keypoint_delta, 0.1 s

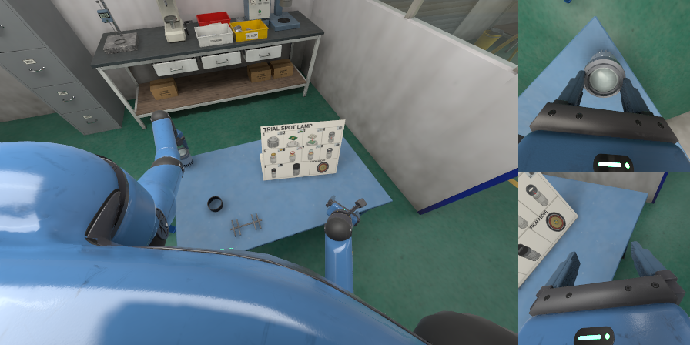R 354 689 262, 50 64 58, 75 1 -66, 94. L -428 737 597, 0 100 0, 53 0 85, 65. Base. Camera 849, 0 85 53, 100 0 0

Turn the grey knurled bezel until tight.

R497500504501501500501500500 L498512499498500489506499507 B500500500
